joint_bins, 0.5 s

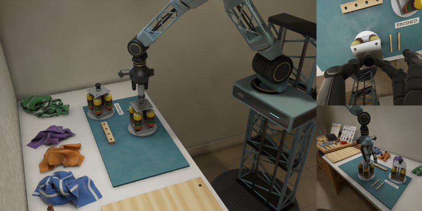R joints 10 32 -33 112 22 42 63, 539 -363 202, -3 -3 -100, -47 -88 4, 21, tips 0 -24 175, 30 95 176, 0 21 177, -30 95 177. Torso joints 571. Camera 1274 897 1104, -46 -70 -55, -83 55 0

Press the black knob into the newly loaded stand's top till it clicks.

130 131 130 128 130 125 127 10 128 128 128 128 128 128 128 128 128 128 128 128 128
